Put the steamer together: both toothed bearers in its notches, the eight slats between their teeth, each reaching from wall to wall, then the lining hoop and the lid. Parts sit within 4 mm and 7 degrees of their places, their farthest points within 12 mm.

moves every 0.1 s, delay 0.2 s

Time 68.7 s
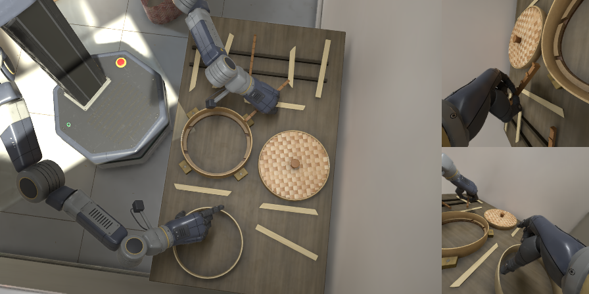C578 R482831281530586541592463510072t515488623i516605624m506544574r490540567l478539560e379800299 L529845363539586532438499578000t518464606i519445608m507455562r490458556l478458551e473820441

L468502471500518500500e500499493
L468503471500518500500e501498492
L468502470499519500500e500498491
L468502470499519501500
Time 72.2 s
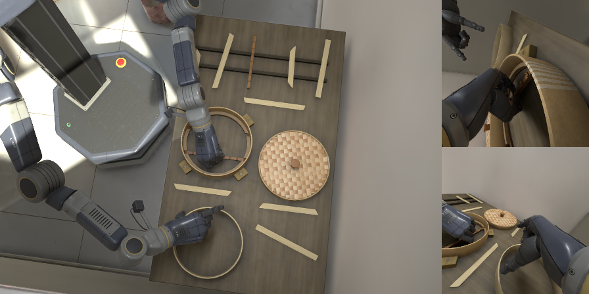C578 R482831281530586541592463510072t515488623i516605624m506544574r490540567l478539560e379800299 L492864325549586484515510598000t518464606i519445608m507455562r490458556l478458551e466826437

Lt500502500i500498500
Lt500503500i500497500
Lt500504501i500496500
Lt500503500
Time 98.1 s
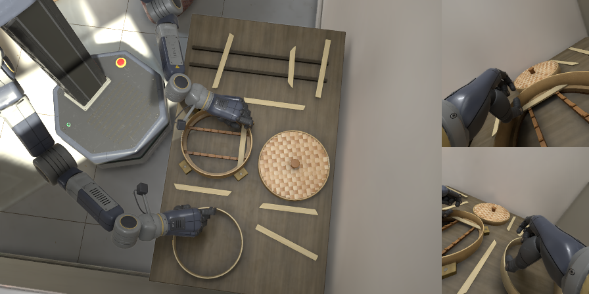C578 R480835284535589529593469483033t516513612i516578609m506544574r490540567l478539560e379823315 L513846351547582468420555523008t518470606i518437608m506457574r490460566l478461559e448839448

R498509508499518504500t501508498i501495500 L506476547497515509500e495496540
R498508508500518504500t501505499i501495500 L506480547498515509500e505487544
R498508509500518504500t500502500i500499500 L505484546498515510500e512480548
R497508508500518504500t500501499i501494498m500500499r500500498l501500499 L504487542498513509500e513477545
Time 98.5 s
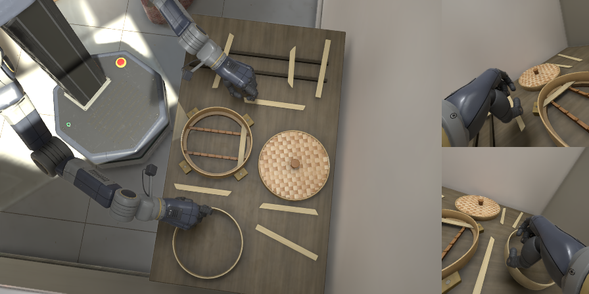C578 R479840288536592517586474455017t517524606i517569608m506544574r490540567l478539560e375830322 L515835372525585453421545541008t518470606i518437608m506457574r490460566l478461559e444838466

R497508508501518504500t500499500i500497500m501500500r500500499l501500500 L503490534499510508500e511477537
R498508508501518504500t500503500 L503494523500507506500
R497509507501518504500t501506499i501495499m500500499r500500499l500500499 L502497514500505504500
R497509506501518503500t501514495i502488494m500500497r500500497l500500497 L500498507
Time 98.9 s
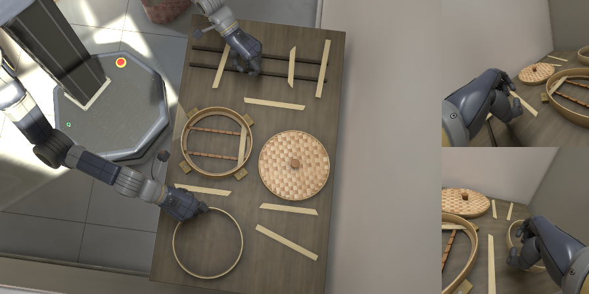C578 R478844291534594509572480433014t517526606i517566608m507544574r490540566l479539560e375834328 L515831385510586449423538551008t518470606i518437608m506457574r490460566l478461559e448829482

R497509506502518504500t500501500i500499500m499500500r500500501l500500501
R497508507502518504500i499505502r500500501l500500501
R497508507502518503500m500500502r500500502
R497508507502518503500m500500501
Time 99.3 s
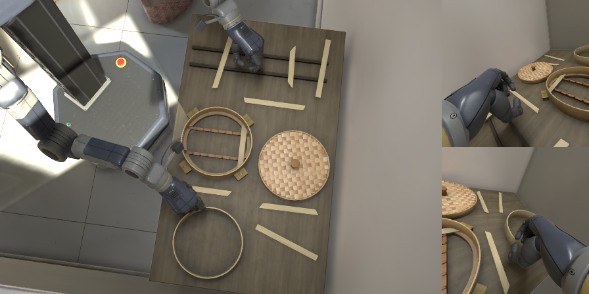C578 R477848294531595502552485416008t517530606i518564607m506543574r490540566l479539559e377835333 L515831386508586449423538552008t518470606i518437608m506457574r490460566l478461559e448827484

R497508507503518503500
R498509507503518503500
R498508507503518503500
R497507506503517503500
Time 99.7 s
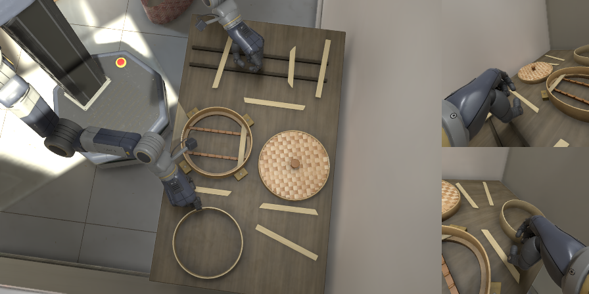C578 R477851296527596499531490405011t517528606i517566608m506543574r490540566l478539559e382835336 L515831386508586449423538552008t518470606i518437608m506457574r490460566l478461559e448827484

R497508506503517502500
R497508507504517502500
R497508506504516502500
R498507505503514501500
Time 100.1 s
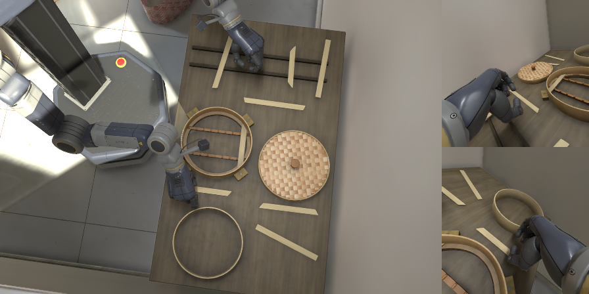C578 R475856299522597497502497400011t517528606i517566608m506543574r490540566l478539559e388832338 L515831386508586449423538552008t517470606i518437608m506457574r490460566l478461559e448827484

R498505504502511501500
R498503503502508501500
R498502501501505500500
hold
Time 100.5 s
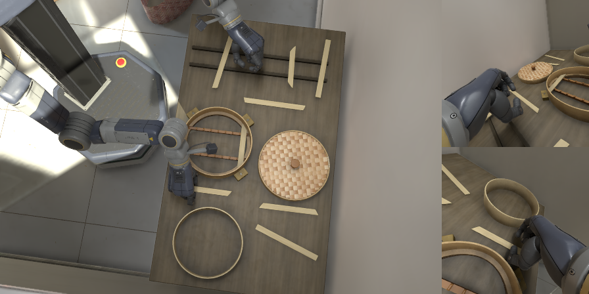C578 R475858301521598497487499401011t517528606i517566608m506543574r490540566l478539559e392830339 L516831386508586449423538552008t518470606i518437608m506457574r490460566l478461559e448827484

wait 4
R498500499 L498499499
hold
hold
hold
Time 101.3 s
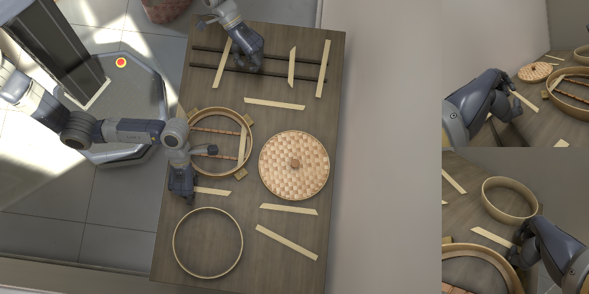C578 R475858301521598496486499401011t517528606i517566608m506543574r490540566l478539559e392830339 L515831386508586449423538552008t518470606i518437608m506457574r490460566l478461559e448828483

R499502500501500500500
R499506500
R499510500
R499512500
R499512500500500500500
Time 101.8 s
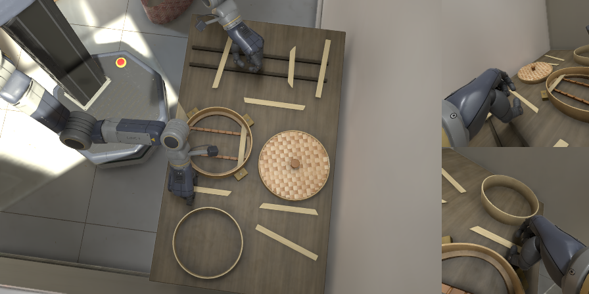C578 R475860301520598497486500401011t517528606i517566608m506543574r490540566l478539559e392830339 L515831386508586449423538552008t518470606i518437608m506457574r490460566l478461559e448828483

R499510500
R499506500
R499503500
R499502500
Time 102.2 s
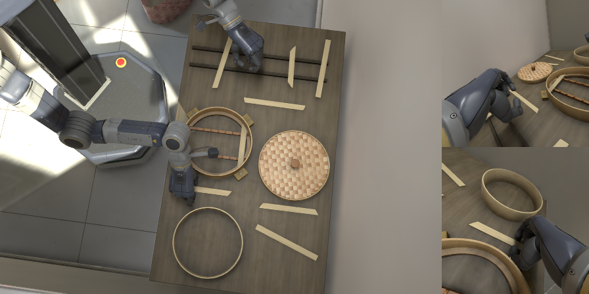C578 R475865301520598497486500401011t517528606i517566608m506543574r490540566l478539559e391831340 L515831386508586449423538552008t518470606i518437608m506457574r490460566l478461559e448828483

hold
hold
Rt500504500i500496500
Rt500505500i500495500
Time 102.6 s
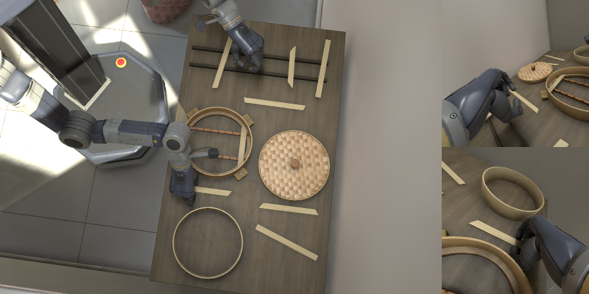C578 R475866301520598497486500401011t517528606i517566608m506543574r490540566l478539559e391831340 L515831386508586449423538552008t518470606i518437608m506457574r490460566l478461559e448828483

hold
Ri500495500
Ri500495500
Rt500498500i500499500
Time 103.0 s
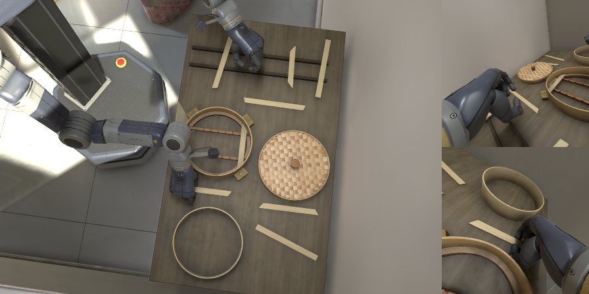C578 R475866301520598497486500401004t517532606i518561608m506543574r490540566l478539559e391831340 L515831386508586449423538552008t518470606i518437608m506457574r490460566l478461559e448828483

Rt500499499i500499498m500500498r500500498l500500499
Rm500500497r500500497l501500497
Rt501503499i501497499m500500497
Rm500500497r500500497
Rm500500497r500501498l500501498
Rt500502499i500497499r500501498
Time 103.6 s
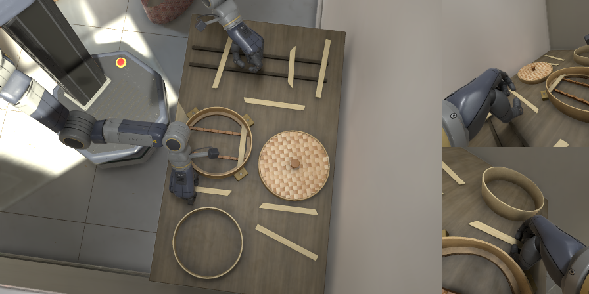C578 R475866301520598497486500401005t517532606i518560607m506543571r490540563l479539557e391831340 L515831386508586449423538552008t518470606i518437608m506457574r490460566l478461559e448828483

R499497500
R499494500500498500500
R499490499499496500500
R498486500497494500500
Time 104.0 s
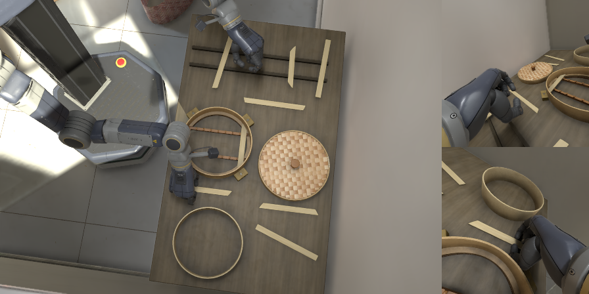C578 R475865301520598497486500401004t518532606i518560608m506543569r490541561l479540555e391831340 L515831386508586449423538552008t518470606i518437608m506457574r490460566l478461559e448828483

R498482501496490500500
R499481501496487500500
R502482502495485500500
R504483504494484500500
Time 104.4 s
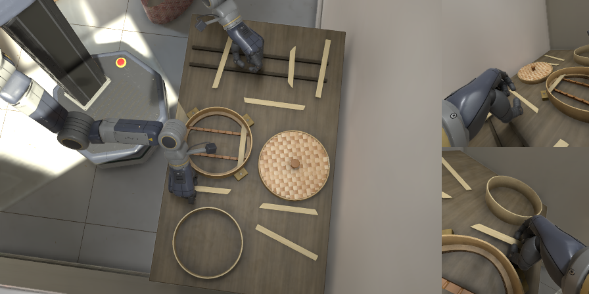C578 R475859301520598496498496400004t518532606i518560608m506543568r490541561l479540555e389832339 L515831386508586449423538552008t517470606i518437608m506457574r490460566l478461559e448828483

R506485507494483499500
R508487509494483498500
R510489511494483498500
R512491512495483498500
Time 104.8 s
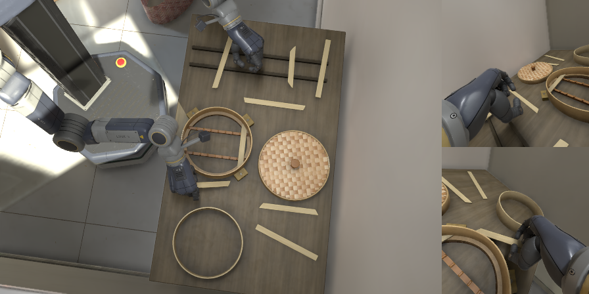C578 R478852303523597492523487404004t518532606i518560608m506543568r490541561l479540555e385834339 L515831386508586449423538552008t518470606i518437608m506457574r490460566l478461559e448828483

R513492513495483497500
R513492513495483496500
R512492513495483496500t500502500
R512492512495483496500i500499500e494501495
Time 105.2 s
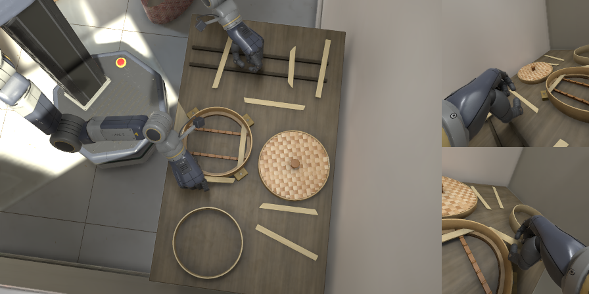C578 R484848308528596491546478414002t518533606i518558607m506543568r490541561l479540555e383835339 L515831386508586449423538552008t517470606i518437608m506457574r490460566l478461559e448828483

R509494510496486497500t500504501i500496501m500500506r500499505l500499505
hold
R500499501t500504501i501496501
Rt500503500i501496500
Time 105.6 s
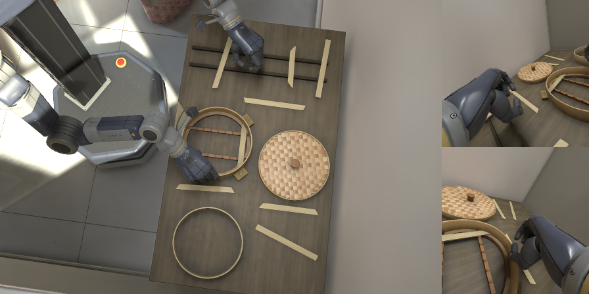C578 R489846313534594492563471428000t518536606i519556608m506543571r490540564l479539557e381836337 L515831386508586449423538552008t517470606i518437608m506457574r490460566l478461559e448828483

Rt500498500i500501500
R498497500t499490500i498513499
R498495500
R499491500
